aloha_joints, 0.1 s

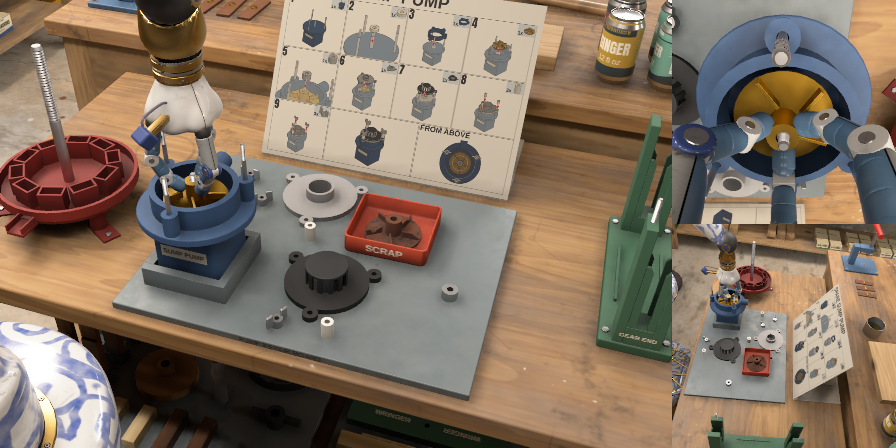R joints 14 20 12 113 -6 47 -58, 474 -29 959, 1 0 -100, 52 86 0, 17, tips 0 -17 147, 15 8 147, -14 8 146. Torso joints 537. Base. Camera -247 -452 1530, 75 24 -62, 31 -95 1
[0.242, 0.353, 0.205, 1.964, -0.098, 0.824, -1.010, 0.12, 0.000, -0.017, 0.147, 0.015, 0.008, 0.147, -0.014, 0.008, 0.146, 0.537, 0.000, 0.000, 0.000]

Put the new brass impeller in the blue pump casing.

[0.242, 0.354, 0.205, 1.964, -0.098, 0.822, -1.011, 0.05, 0.000, -0.015, 0.146, 0.013, 0.006, 0.145, -0.012, 0.006, 0.145, 0.537, 0.000, 0.000, 0.000]
